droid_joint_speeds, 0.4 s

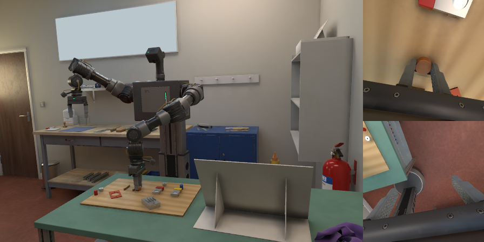R joints 141 46 -130 115 -76 29 151, 454 -365 390, 0 0 -100, 0 -100 0, 110. L joints 79 7 -112 69 -65 -2 71, 554 97 30, 0 0 -100, 99 12 0, 31. Torso joints 872. Base. Camera 1714 855 557, -91 -39 -14, -39 92 -4

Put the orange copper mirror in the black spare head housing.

[0.00, 0.00, 0.00, 0.01, 0.00, 0.00, 0.01, 0.00, 0.09, 0.21, 0.04, 0.35, -0.06, -0.06, 0.08, 1.00, -0.001, 0.000, 0.000, 0.000]
